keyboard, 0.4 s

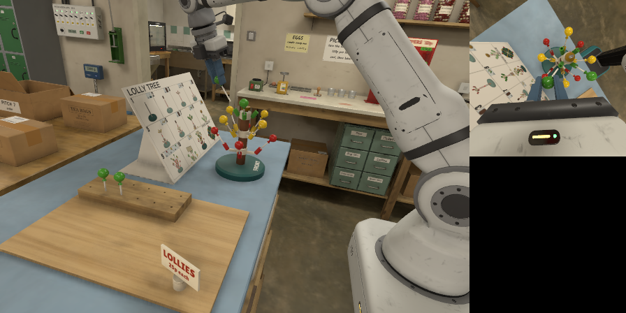R -39 130 828, 32 93 18, 68 -9 -73, 23. Base. Camera 421, 3 42 91, 100 -8 0

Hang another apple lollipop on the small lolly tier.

> d1 f4 x23
